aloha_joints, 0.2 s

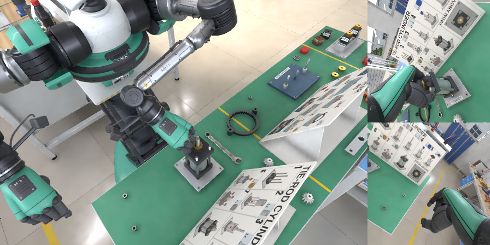R joints 109 102 -90 129 81 -67 25, 417 -366 210, -2 0 -100, 100 8 -2, 21, tips 15 22 124, 15 72 125, 6 43 74, -10 40 67, -22 39 60. L joints 111 7 -104 101 65 -99 89, 463 -28 153, -1 37 -93, -100 -6 -1, 8, tips 15 -30 124, 15 -64 125, 7 -43 70, -10 -41 63, -21 -39 57. Torso joints 235. Base. Camera 756 -223 733, -50 34 -80, 65 76 -8
[1.941, 0.123, -1.812, 1.762, 1.133, -1.720, 1.557, 0.08, 0.015, -0.030, 0.124, 0.015, -0.064, 0.125, 0.007, -0.043, 0.070, -0.010, -0.041, 0.063, -0.021, -0.039, 0.057, 1.906, 1.777, -1.571, 2.255, 1.412, -1.170, 0.435, 0.22, 0.015, 0.022, 0.124, 0.015, 0.072, 0.125, 0.006, 0.043, 0.074, -0.010, 0.040, 0.067, -0.022, 0.039, 0.060, 0.235, 0.000, 0.000, 0.000]

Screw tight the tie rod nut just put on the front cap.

[1.939, 0.113, -1.811, 1.751, 1.141, -1.734, 1.561, 0.08, 0.015, -0.030, 0.124, 0.015, -0.063, 0.125, 0.007, -0.043, 0.072, -0.009, -0.040, 0.064, -0.021, -0.039, 0.059, 1.906, 1.778, -1.571, 2.254, 1.413, -1.169, 0.434, 0.22, 0.015, 0.022, 0.124, 0.015, 0.072, 0.126, 0.006, 0.044, 0.074, -0.010, 0.040, 0.067, -0.021, 0.039, 0.059, 0.235, 0.000, 0.000, 0.000]
